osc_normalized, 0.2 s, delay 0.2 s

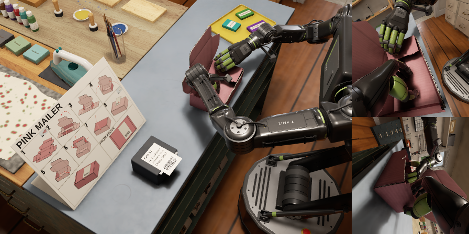R 464 -130 917, 70 12 -70, 19 92 34, 40, tips 15 20 124, 21 75 125, 4 77 125, -12 71 122, -28 73 110. L 462 4 881, -21 7 -98, 2 100 7, 45, tips 15 -17 125, 21 -77 126, 4 -77 125, -13 -78 121, -28 -80 109. Base. Camera 341 941 1955, 18 -59 -79, -96 -28 -1

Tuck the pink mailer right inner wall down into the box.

[-0.008, -0.014, -0.051, -0.028, 0.014, 0.000, 0.58, 0.003, 0.026, -0.008, 0.000, -0.017, -0.006, 0.000, -0.011, -0.003, 0.000, -0.008, 0.000, 0.000, -0.006, 0.000, 0.000, 0.000, 0.000, 0.000, 0.000, 0.000, -0.15, 0.000, 0.000, 0.000, 0.000, 0.000, 0.000, 0.005, 0.006, 0.002, 0.000, 0.000, 0.000, 0.000, 0.000, 0.000, 0.000, 0.000, 0.000]
